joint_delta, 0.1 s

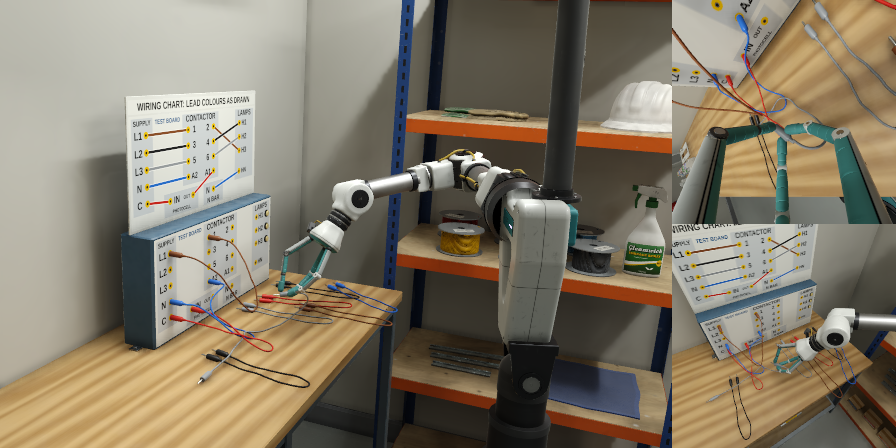R joints 113 85 -121 113 -86 43 14, 531 -288 964, 49 36 -79, -83 -8 -55, 15, tips 0 -21 200, 10 2 196, -10 2 196. Torso joints 360. Base. Camera 270 1229 1525, 10 -97 -24, -99 -11 5

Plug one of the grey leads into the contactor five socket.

R474491505406559462512485t500500500i484499494m517499494 B500500500
